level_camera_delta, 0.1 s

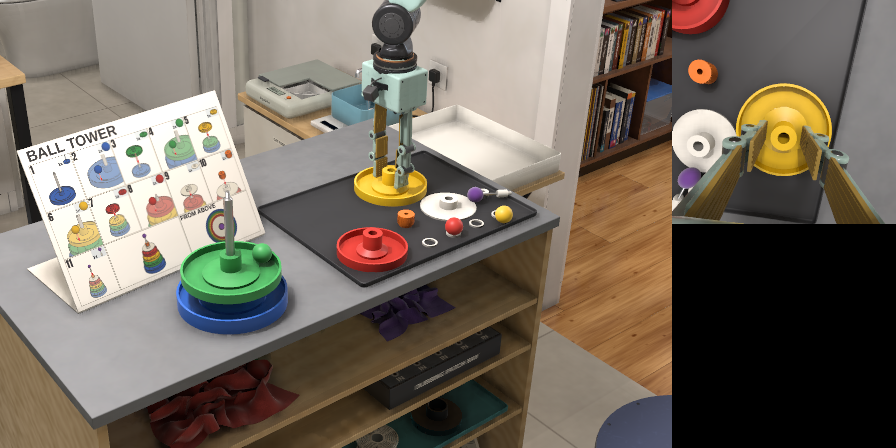R 130 980 1920, 1 100 0, -62 1 78, 56. Base. Camera 1888, 1 50 87, 100 -1 0

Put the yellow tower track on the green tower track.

R501500500500500501500 B500500500
